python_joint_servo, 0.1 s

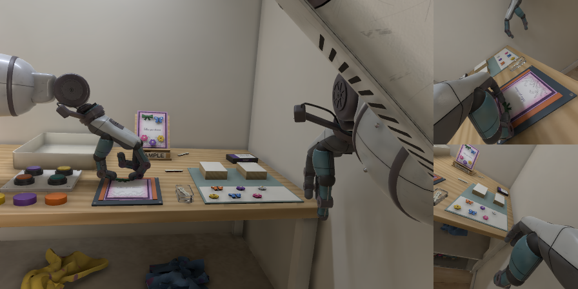R joints 6 44 12 124 43 -70 9, 536 -425 51, 1 0 -100, 99 12 1, 79, tips 22 8 153, 30 108 154, 6 108 154. L joints 67 45 -69 108 66 -50 -12, 611 50 5, 1 -3 -100, -39 92 -3, 14, tips 24 -34 133, 26 -83 135, 9 -55 84. Torso joints 496. Base. Camera -132 -341 279, 96 20 -20, 21 -97 7
right.servo_j([0.107, 0.775, 0.213, 2.158, 0.745, -1.225, 0.156])
right.gripper.move(0.079)
right.move_thumb(0.022, 0.008, 0.153)
right.move_index(0.030, 0.108, 0.154)
right.move_middle(0.006, 0.108, 0.154)
left.servo_j([1.166, 0.789, -1.197, 1.888, 1.152, -0.869, -0.218])
left.gripper.move(0.014)
left.move_thumb(0.024, -0.034, 0.133)
left.move_index(0.026, -0.083, 0.135)
left.move_middle(0.009, -0.055, 0.084)
torso.move(0.496)
base.move(0.000, 0.000, 0.000)

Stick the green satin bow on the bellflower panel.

right.gripper.move(0.080)
right.move_index(0.030, 0.109, 0.155)
right.move_middle(0.006, 0.108, 0.155)
left.servo_j([1.166, 0.789, -1.197, 1.888, 1.151, -0.871, -0.217])
left.gripper.move(0.013)
left.move_middle(0.009, -0.055, 0.083)
